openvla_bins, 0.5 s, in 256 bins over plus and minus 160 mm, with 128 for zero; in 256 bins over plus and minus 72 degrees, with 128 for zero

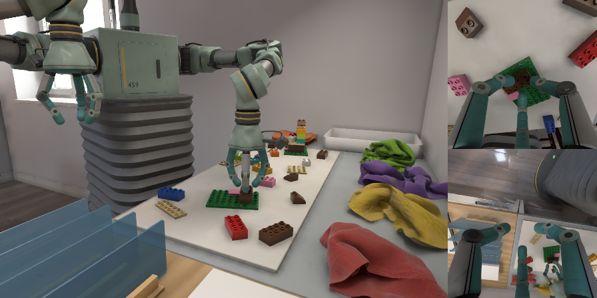R -311 -69 608, 0 97 24, 74 -16 65, 47, tips 0 -31 146, 27 16 147, -27 16 147. L 55 85 709, 0 97 24, -12 24 -96, 31, tips 0 23 146, 20 -12 146, -20 -12 146. Base. Camera 317, 0 -97 -24

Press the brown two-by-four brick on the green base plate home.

128 128 128 128 128 128 84 128 128 128 128 128 128 128 128 128 129 126 134 128 128 128 28 128 123 128 124 130 128 132 130 128 128 128 128
